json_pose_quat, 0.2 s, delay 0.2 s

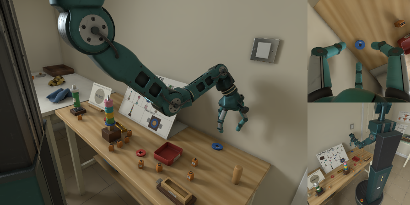R 623 60 917, -1 -3 -100, -76 65 -1, 73, tips 0 -45 152, 38 22 153, -39 22 152. Base. Camera 53 -490 1351, 34 85 -41, 93 -37 2
{"arm": {"position": [0.623, 0.060, 0.917], "rotation": [0.011, 0.421, -0.907, 0.012], "gripper": 0.073, "thumb": [0.000, -0.045, 0.152], "index": [0.038, 0.022, 0.153], "middle": [-0.039, 0.022, 0.152]}, "base": [0.000, 0.000, 0.000]}

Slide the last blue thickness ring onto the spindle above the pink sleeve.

{"arm": {"position": [0.636, 0.080, 0.836], "rotation": [-0.003, 0.491, -0.871, 0.012], "thumb": [0.000, -0.044, 0.153], "index": [0.038, 0.023, 0.153], "middle": [-0.039, 0.023, 0.153]}}
